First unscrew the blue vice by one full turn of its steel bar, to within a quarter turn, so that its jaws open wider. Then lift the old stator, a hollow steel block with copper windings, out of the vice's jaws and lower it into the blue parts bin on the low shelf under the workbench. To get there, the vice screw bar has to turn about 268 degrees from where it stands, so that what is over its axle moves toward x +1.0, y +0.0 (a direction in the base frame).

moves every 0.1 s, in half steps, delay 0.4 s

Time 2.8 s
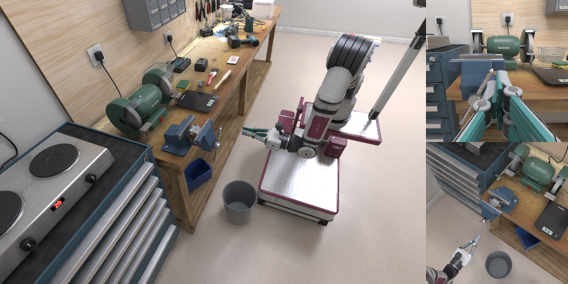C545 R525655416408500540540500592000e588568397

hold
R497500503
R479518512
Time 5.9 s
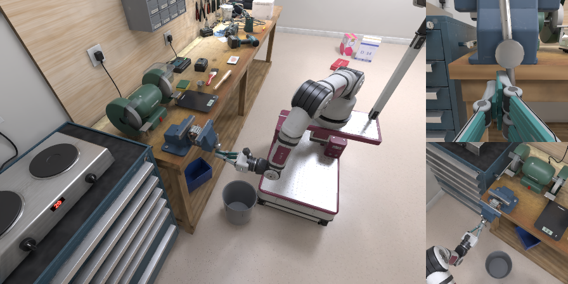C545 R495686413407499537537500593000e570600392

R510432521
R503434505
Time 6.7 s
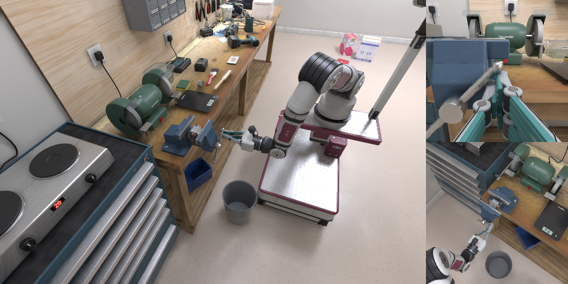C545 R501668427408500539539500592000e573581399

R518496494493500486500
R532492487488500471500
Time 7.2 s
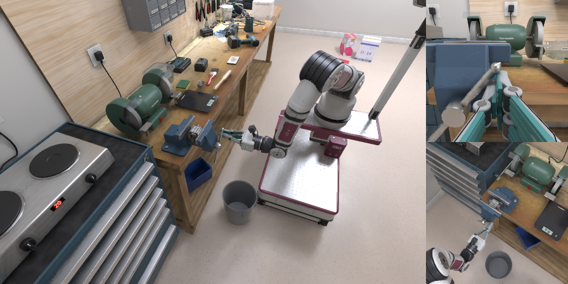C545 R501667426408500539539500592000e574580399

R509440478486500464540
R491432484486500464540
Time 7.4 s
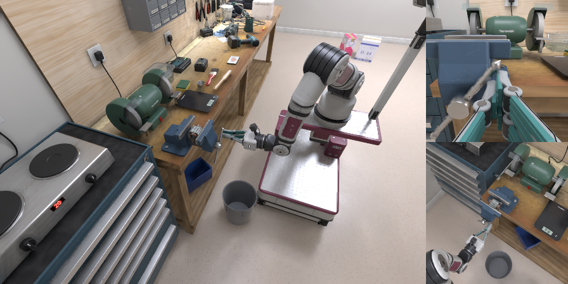C545 R505667425408511539539500592000e577573402

R476432486486500464540
R461434493484500463536
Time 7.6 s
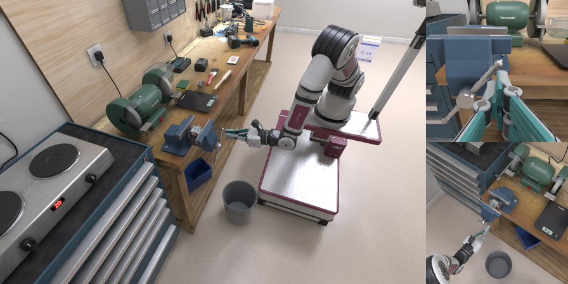C545 R509664422411526538539500592000e582562408

R449442498484500463500
R439454504485500466500
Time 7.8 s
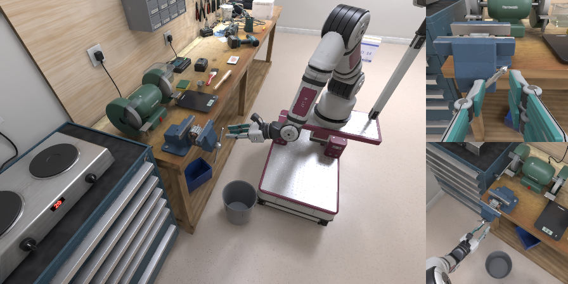C545 R510658419416540536539499592040e589552417

R434464509485498466500e462504551
R431480515486498464500
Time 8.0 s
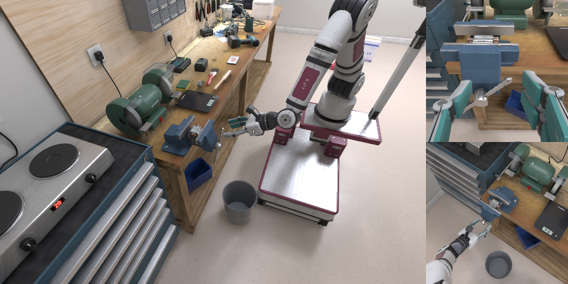C545 R507651418422553534539499592075e594544425

R431490521486500464500
R436502520486498464500
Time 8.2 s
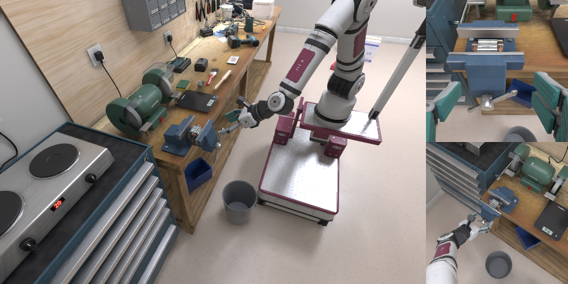C545 R502645417430565530540500592088e596541432

R444508520485498466500
R457512519485498466500
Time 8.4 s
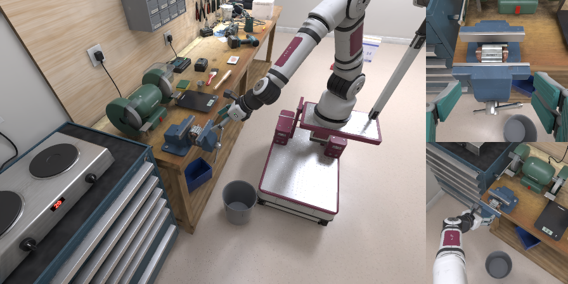C545 R494641418439575526539500592088e592541437

R468510515485498468500
R484504509490498479500
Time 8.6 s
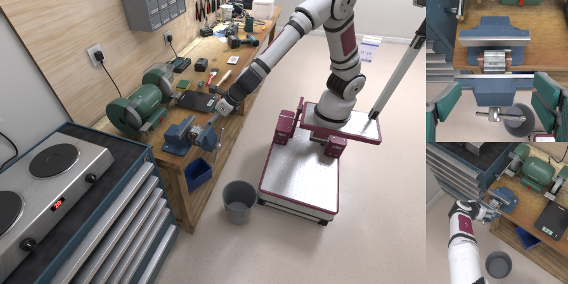C545 R486640420450584522540500592088e585544442

hold
hold
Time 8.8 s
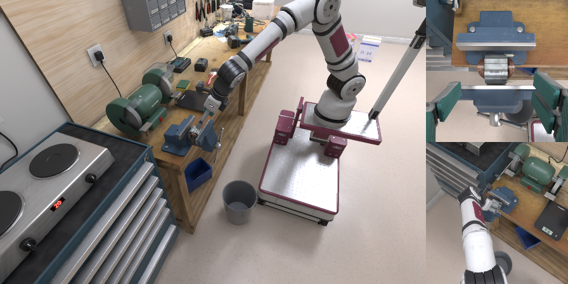C545 R480641422461591517539500592088e576549447

R504496501
R502500500
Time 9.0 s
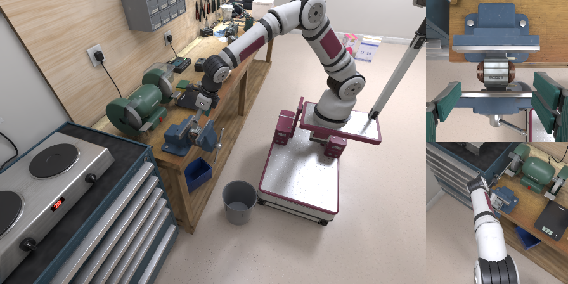C545 R476642424473596511539500592088e569555451

R495516503
R488534506
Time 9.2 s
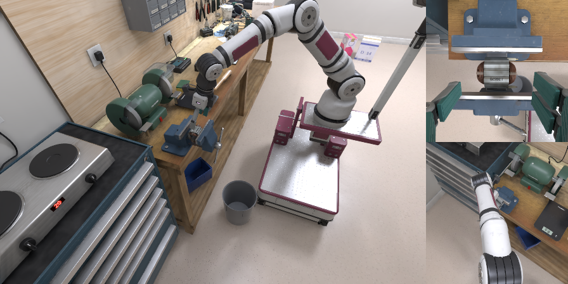C545 R475643424477597510538500592088e567557452

R486544507
R488544506
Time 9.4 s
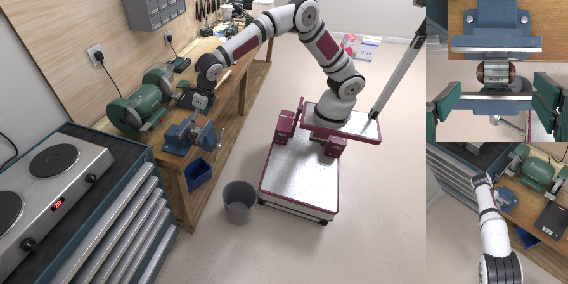C545 R475643424476597510538500592088e567557452

R490538506
R493532504
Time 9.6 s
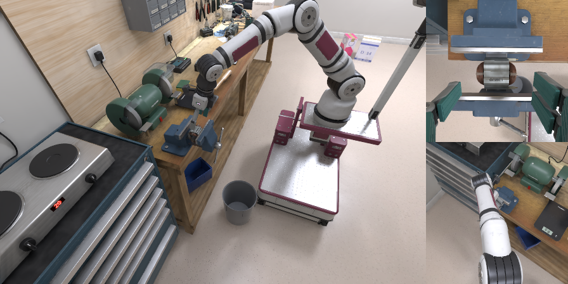C545 R474644424476597510538500592088e566558451

R497522503
R500512502
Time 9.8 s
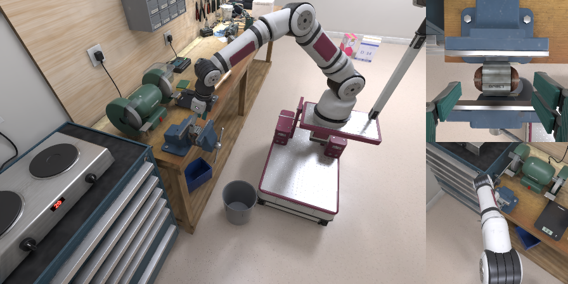C545 R473650425476597510538500592088e563560451

R500504502
hold
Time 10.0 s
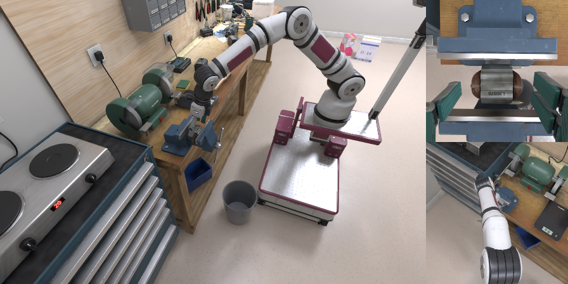C545 R471655425476597510538500592088e561563451

hold
R503496503500502500460
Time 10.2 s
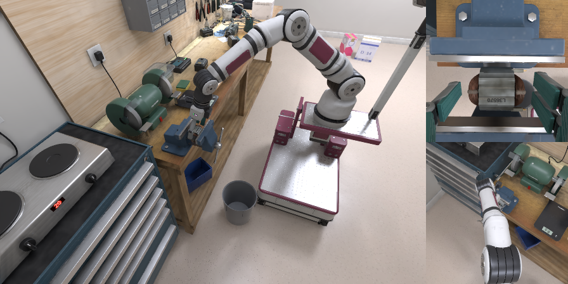C545 R471658426476597510538500592088e560564451

R503496503500502500460
R502496500500500500460
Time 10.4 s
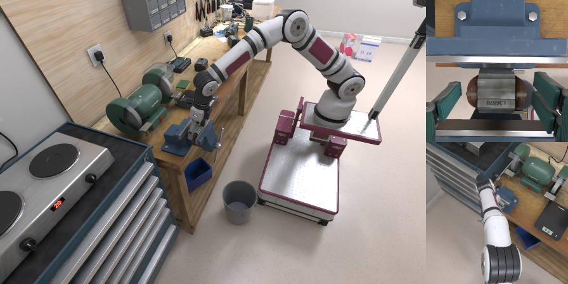C545 R470659426476597510538500592088e560565451

R502496500500500500490
R502496500500500500490
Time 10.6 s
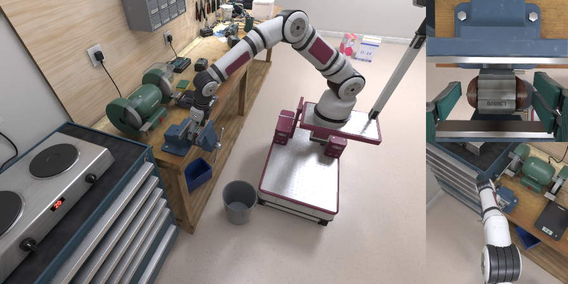C545 R470659426476597510538500592088e560565451

R502496500500500500490
R502496500500500500490
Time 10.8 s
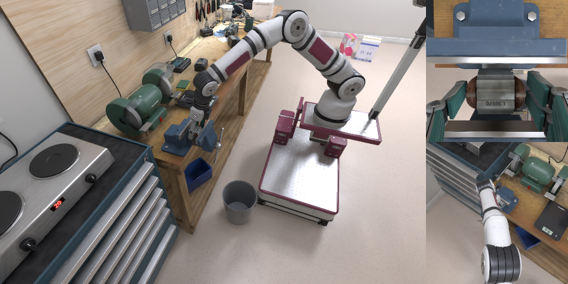C545 R470659426476597510539500592068e560565451

hold
hold
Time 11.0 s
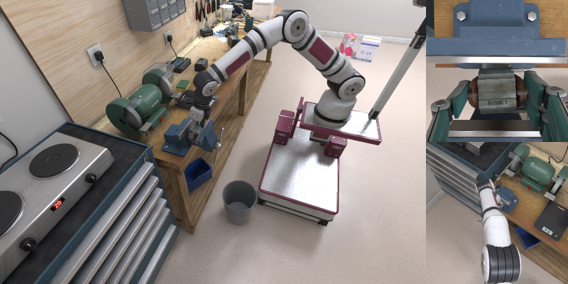C545 R470659426476597510539500592066e560565451

hold
hold
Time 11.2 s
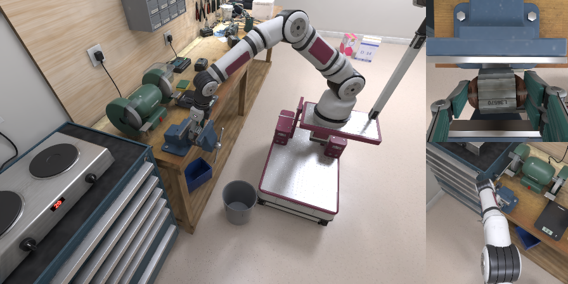C545 R471659426476597510539500592066e560565451

R500478502
R498456501
R500428502500500502500
R503410503501500506500
R506400508505502513500
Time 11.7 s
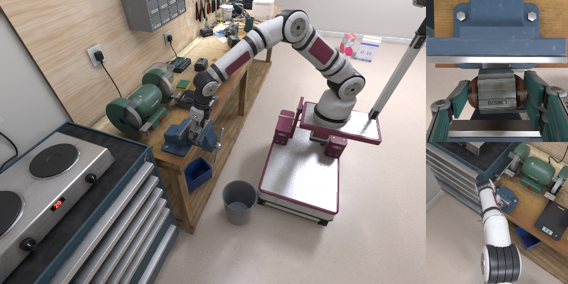C545 R471659426476597510539500592066e560564451

R515404516510506519500
R536436541512514519500
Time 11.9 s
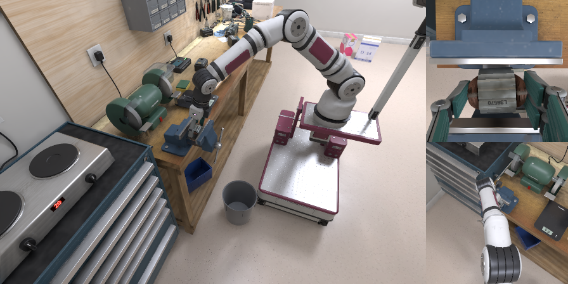C545 R470655426477597510539500592066e560564451

R556474566510524517500
R568494577511528515500
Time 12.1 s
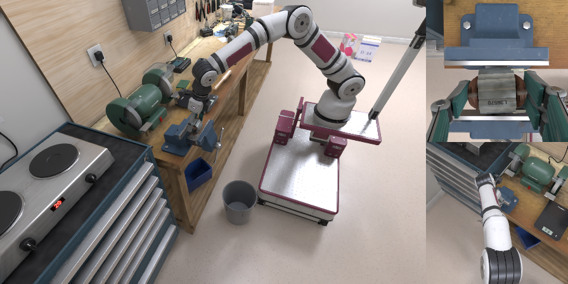C545 R470647426475596510539500592066e563560451

R570502578511530515500
R566514577511530513500
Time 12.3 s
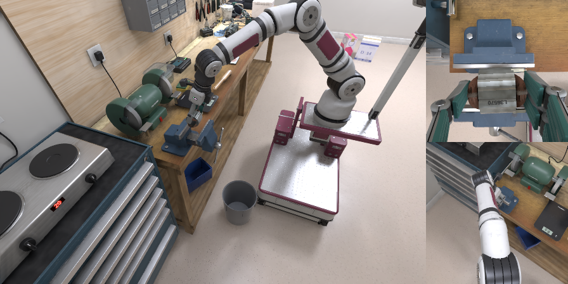C545 R471636428469594514541500591066e569555450

R563526574509528512500
R556544568508524510500e517492496
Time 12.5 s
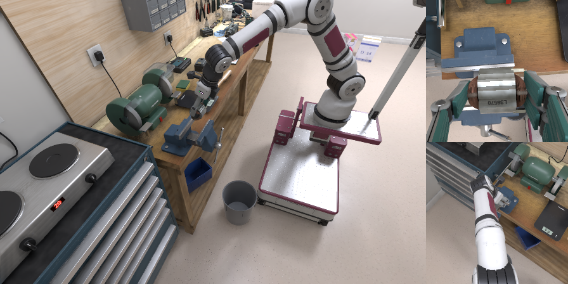C545 R477634435464591521549499587066e577548451

R548562560508522508500e496504491
R536576549507518506500
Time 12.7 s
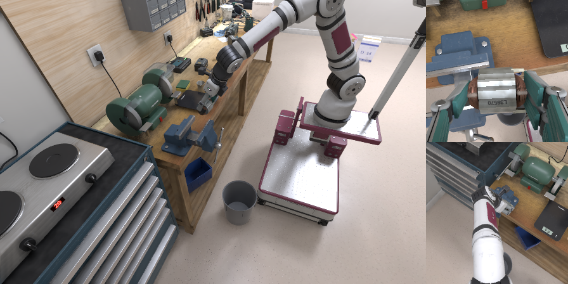C545 R484635443461588529558499581066e584543450

R528582537505514505500
R521590532503512505500
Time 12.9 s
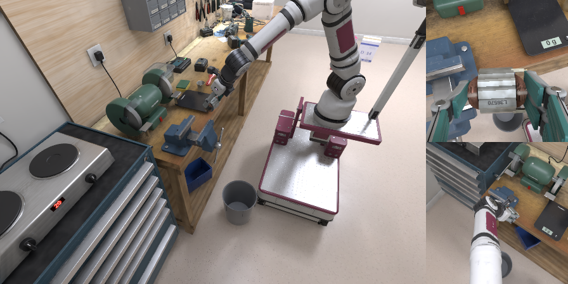C545 R491638451461584536566499575066e588541449

R515592524501508502500
R510592519502506500500
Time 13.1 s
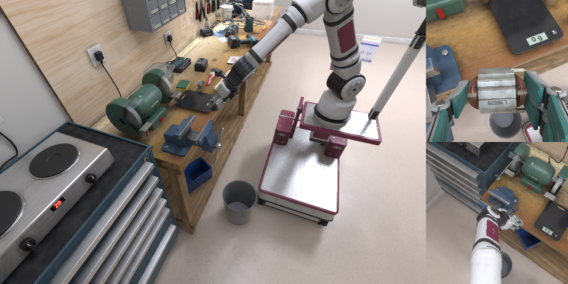C545 R496645458461582542573499569066e588541449

R508594518502506500500
R506592518501506502500
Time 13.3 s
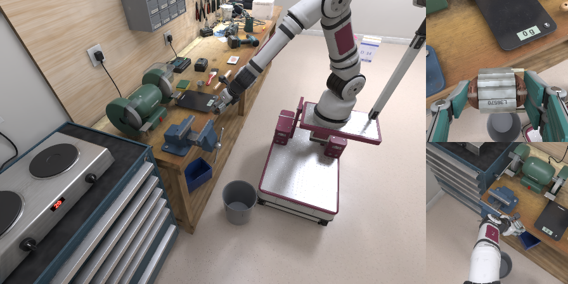C545 R499655462462580546576499565066e585544446

R507588516500506502500e447566463
R507570512500504500500e456558476
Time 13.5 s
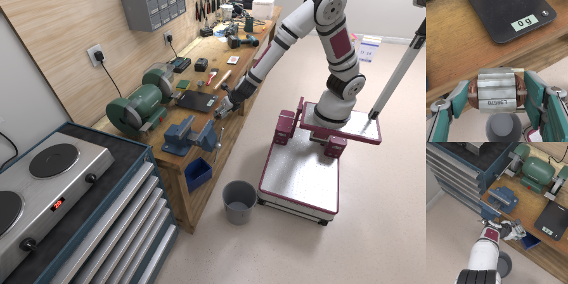C545 R501666465462580547578500562066e579548442

R506546512502504500500
R503520505
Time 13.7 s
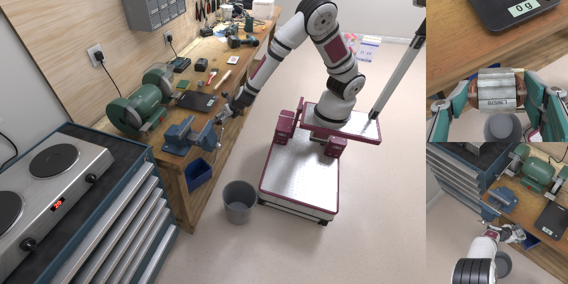C545 R501677467463579549579499561066e573554438

hold
R502494500
